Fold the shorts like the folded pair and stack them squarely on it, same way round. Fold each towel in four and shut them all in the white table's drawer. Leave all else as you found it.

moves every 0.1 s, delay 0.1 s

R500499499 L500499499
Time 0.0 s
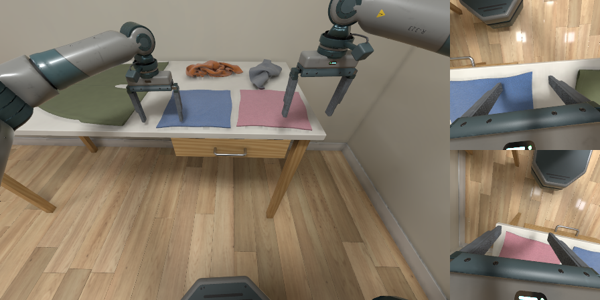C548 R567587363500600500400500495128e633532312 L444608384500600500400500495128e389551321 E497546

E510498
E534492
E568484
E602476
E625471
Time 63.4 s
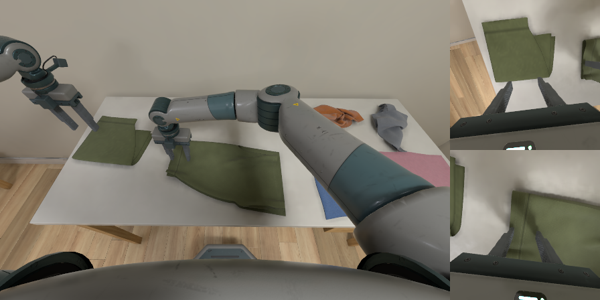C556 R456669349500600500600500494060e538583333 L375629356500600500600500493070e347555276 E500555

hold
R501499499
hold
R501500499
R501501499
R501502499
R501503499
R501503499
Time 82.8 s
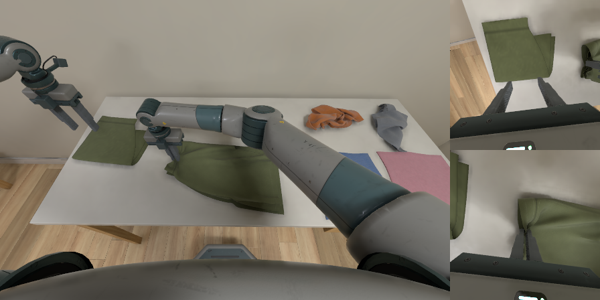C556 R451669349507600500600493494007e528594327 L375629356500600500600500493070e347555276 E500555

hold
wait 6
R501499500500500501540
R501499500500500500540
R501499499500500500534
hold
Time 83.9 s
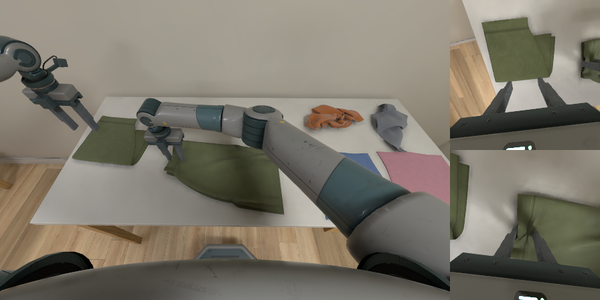C556 R451670349507600500600493494050e529594327 L375629356500600500600500493070e347555276 E500555

hold
R501499499
hold
R494499500
R483498500500500501500
R477492499
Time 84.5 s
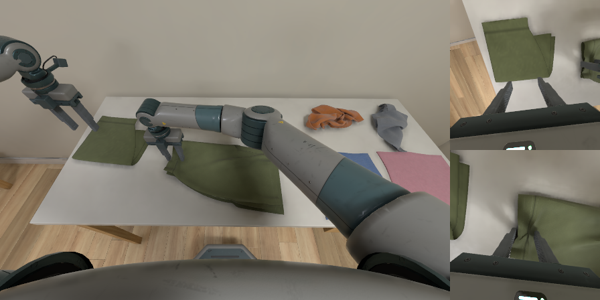C556 R449670349506600500600494493050e526593326 L375629356500600500600500493070e347555276 E500555

R477484497500500502500
R484476495
R491470493500500502500
R497469489500500502500
R501469485
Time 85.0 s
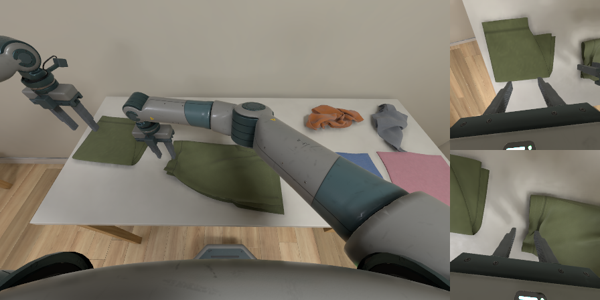C556 R442661347504600500600496493050e522589326 L375629356500600500600500493070e347555276 E500555

R505471481500500502500
R508474477
R511477475e515501505
R513481473500501501500
R514484472
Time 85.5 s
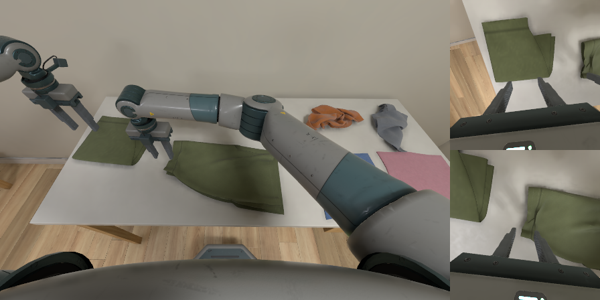C556 R445651339502600500600498493050e528587329 L375629356500600500600500493070e347555276 E500555

R516487471500500502500
R517489471e518500506
R518492470499500502500e518494508
R515494476e513491507
Re507494504
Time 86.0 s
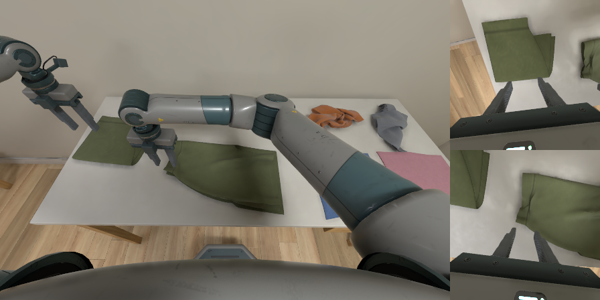C556 R451647328499600500600501493050e536587332 L375629356500600500600500493070e347555276 E500555

hold
R502499497
hold
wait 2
R502499499 L503498498 B500501500
R503499498 L504499498 B501502500
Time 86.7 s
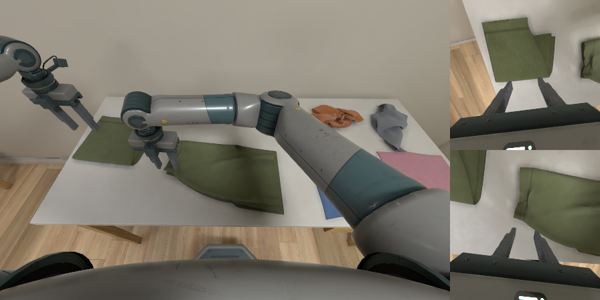C556 R452646326499600500600500493050e537586332 L375629356500600500600500493070e347555276 E500555

R505499497 L505499498 B501504500
R507499497 L507499497 B502506500
R510500497 L509499497 B502507500
R511499496 L511498495 B503509500
R514499495 L514499495 B503510500
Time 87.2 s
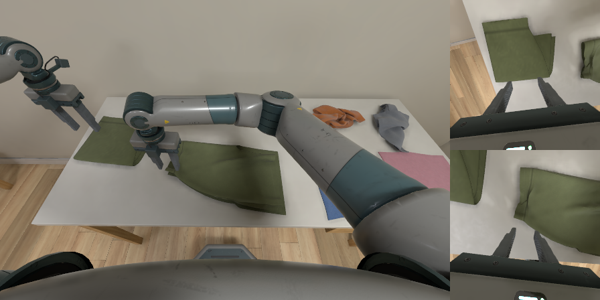C556 R454646325499600500600501493050e539587333 L377629356500600500600500493070e346555276 E500555

R515499494 L516498495 B504511500
R516499494 L516499494 B504512500
R518499494 L518499494 B504514500
R519499494 L519499493 B505515500
R520499493 L520499493 B505515500
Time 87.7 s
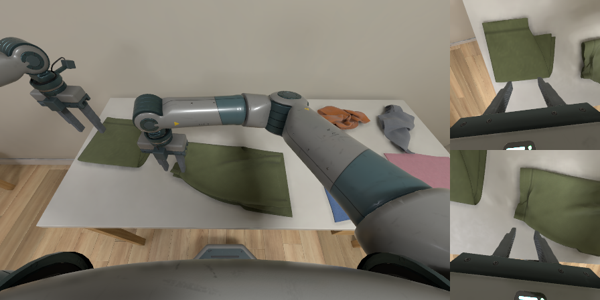C556 R460646324499600500600501493050e545588334 L383629354500600500600500493070e346556277 E500555

R521499493 L521498493 B505515500
R522499492 L522498493 B505516500
R523499492 L522498492 B505517500
R522499492 L522499492 B505517500
R522500493 L522499492 B505517500
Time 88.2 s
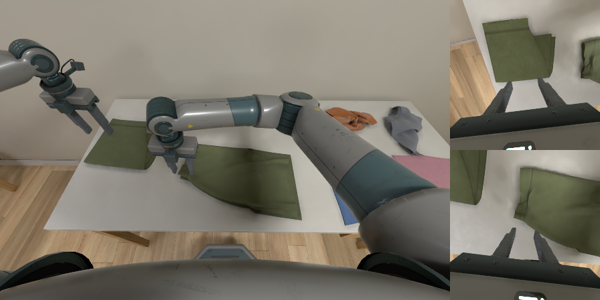C556 R469646321499600500600501493050e552589335 L392629351500600500600500493070e347556279 E500555

R522499492 L523498492 B506516500
R523499493 L523498493 B506516500
R522499493 L523499493 B505516500
R521499493 L521499493e504498509 B505516500
R519499492 L519499492e504497508 B505514500
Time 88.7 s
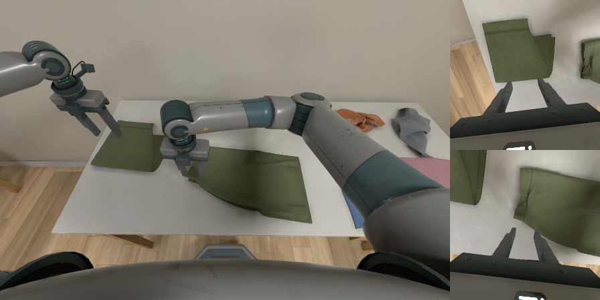C556 R477646318499600500600501493050e560590335 L401629349500600500600500493070e348556281 E500555

R518499493 L518498493 B504513500
R518500494 L518499494 B504512500
R517499494 L517499494 B504512500
R515499495 L515499494 B503510500
R512499496 L513499495 B502509500
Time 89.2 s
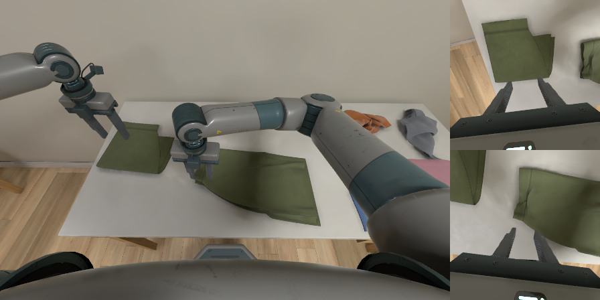C556 R484646316499600500600501493050e567590335 L407629346500600500600500493070e350555284 E500555

R511499496 L511499495 B502507500
R509499496 L509498496 B502506500
R507500497 L507499497 B502504500
B501503500
R503499498 L503499498
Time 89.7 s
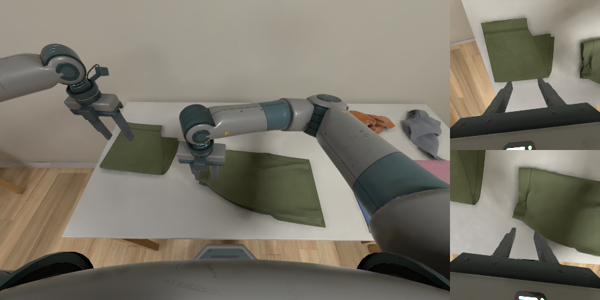C556 R488646315499600500600501493050e570591335 L411629345500600500600500493070e351556285 E500555

hold
hold
hold
hold
R500500500500500500520 L504499500
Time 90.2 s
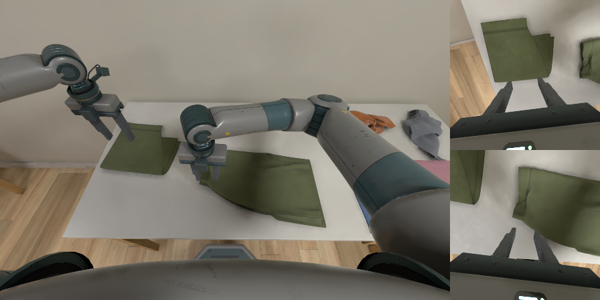C556 R488646315499600500600500493050e570591334 L411629345500600500600500493070e351556285 E500555

R497502501501500499500e494495502 L519499505499500499500
R495504503502500498500e489489504 L537500510498500498500
R493506505503500496500e483486505 L551502515497500497500
R492507507504499496500e481485505 L557505516497500497500
R492508506504499496500e481491503 L558507515497500497500
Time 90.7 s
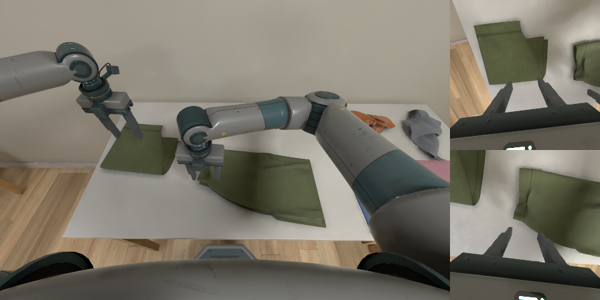C556 R486648316502600502600498493070e566587336 L422630349503600497600497493070e358556297 E500555

R492508506504499496500e482494502 L558509513497500496500
R493508505504500496500 L558511512497500496500
R494509506504500496500 L558513511497500496500
R496511505504500496500 L558516510497501496500
R498512506504499496500 L557518509498501496500
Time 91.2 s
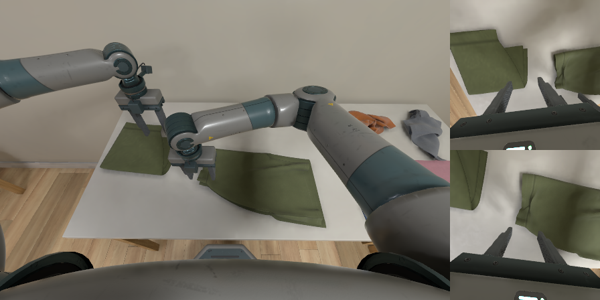C556 R483652319508599507599492493070e559586336 L446634355508599492599492493070e373560312 E500555

R500513505504499496500 L556522507498500497500e540517530
R501513505503499497500 L555524505498500497500e539516527
R502513504503500497500 L553527503497500497500
R502513504504500496500 L551529502497500496500
R502512504504500496500 L547534500497500496500
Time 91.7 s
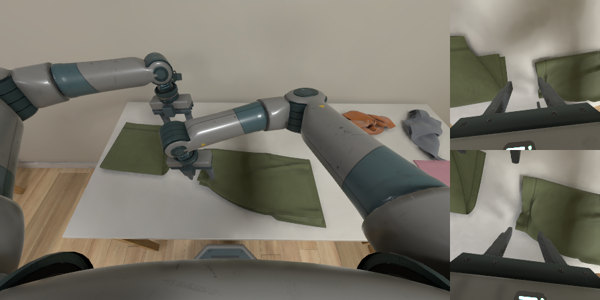C556 R483658321514598512599487494070e555587335 L468644358512599488599487493070e389567324 E500555

R501513504504499496500 L543540497497500496500
R501513503504499496500 L538545494497500496500
R502513502503499496500 L532545492498500497500
R502509501 L522533493499500497500
R501504500501500499500
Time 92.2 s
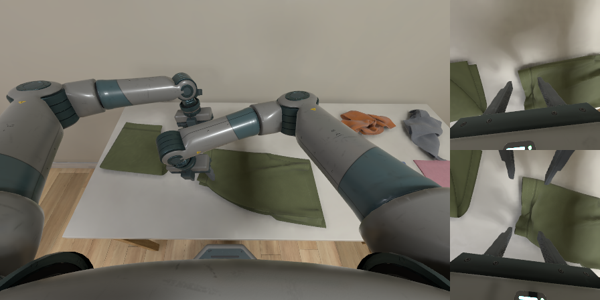C556 R483663323520597517598481494070e550589334 L484661356517597483598482494070e400580327 E500555

hold
R501499499
hold
hold
R503509499 L502509500e506503502
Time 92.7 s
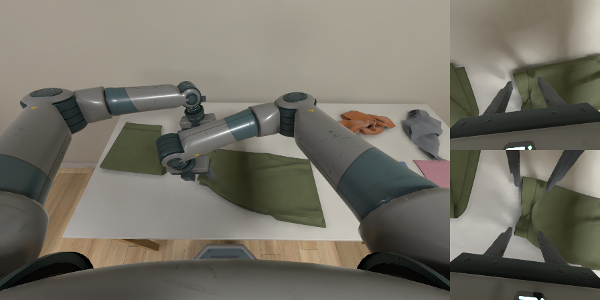C556 R483664323520596517598481494070e550589334 L486664356518597483598480494070e400581327 E500555

R504518499 L503518499
R504519499 L504518499
hold
hold
hold
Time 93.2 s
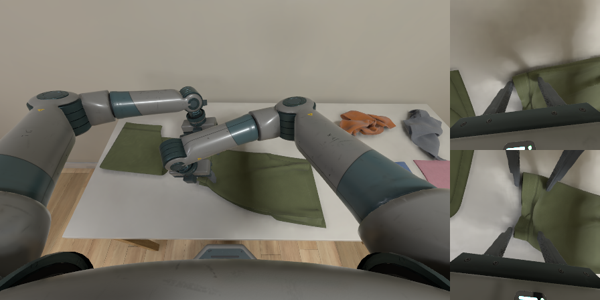C556 R484669323520596517598481494070e551592333 L486669356518597483598480494070e402583327 E500555

hold
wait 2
R501500499 L501500499
R501501499 L501501499
R501502499 L501502498
R501502500 L501502498
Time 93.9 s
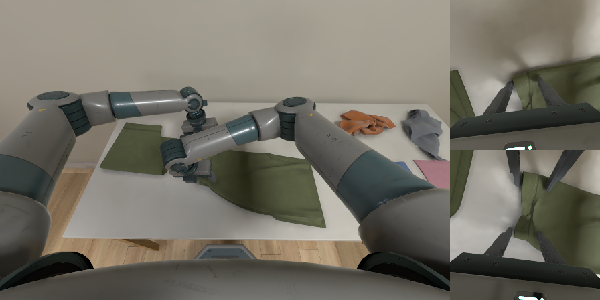C556 R484670323520596517598481494070e551592333 L486670356518597483598480494070e402584327 E500555

R501502500 L501502498
R502502500 L502502499
L502502499
R502502499
hold
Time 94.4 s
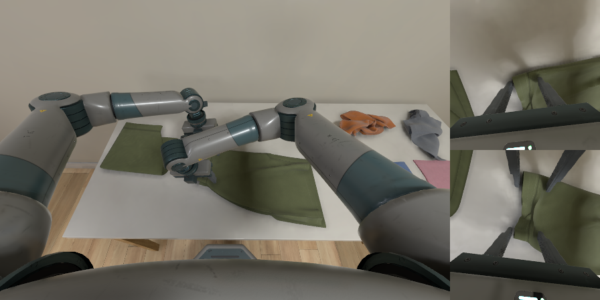C556 R484670324520596517598481494070e552593333 L487670356518597483598481494070e403584327 E500555

hold
hold
R506501499500500496482 L506501499500500497482
R510501499500500494500 L509501499499500494500
R509500499500500494500 L510501498
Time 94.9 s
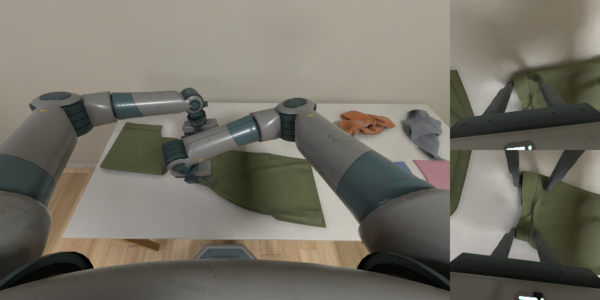C556 R485671324521596518598479494052e551593333 L487670356519597483598480494071e402584327 E500555

hold
L508502498500501496500
hold
hold
hold
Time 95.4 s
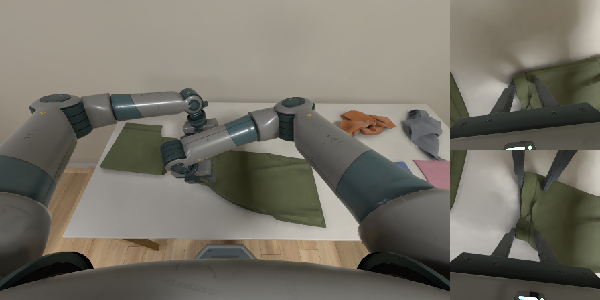C556 R486670324524596517597477494052e551592333 L489670356522596483597477494052e402585327 E500555

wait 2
R508501499500500494490e489490502 L507501499500500494490
R511501499499500490490e482483503 L511501499500500490490
R511501499499500490487e481483503 L512502498500500490490
L506502498500500494490
L505502498
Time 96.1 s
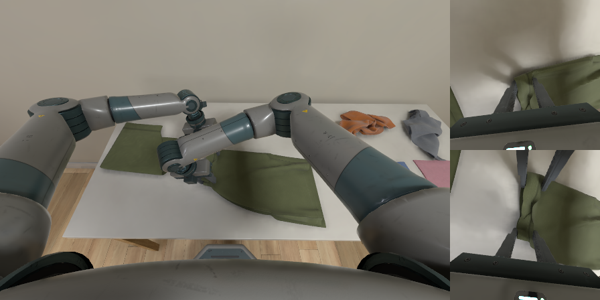C556 R488670324531594517595469494034e547588334 L491670356529594483595469494033e400588325 E500555

R505501500
hold
hold
hold
hold
R508502499500500493490e486494499 L506502499499500494490
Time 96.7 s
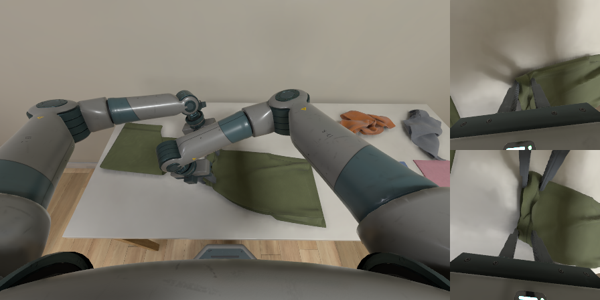C556 R488670324532593516595469494034e546587334 L491670356531594483595468494033e400588325 E500555

R511503499500500488490e476487499 L510503498499500489490
R510501499500500488490e475486499 L510503498499500489490
R508502499500500492490 L505502499500500493490
R505501500500500497492 L503502499500500497492
R505502500500500499492 L503502499500500499493
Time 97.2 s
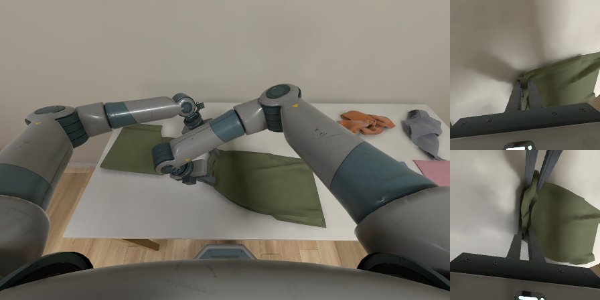C556 R491670324542589516591458494016e540583334 L494671356541590482591458494012e398591322 E500555

R505502500500500499495 L502501499500500500494
R502501499 L500501499500500500494
L499501500500500501495
hold
L500501500500500501500
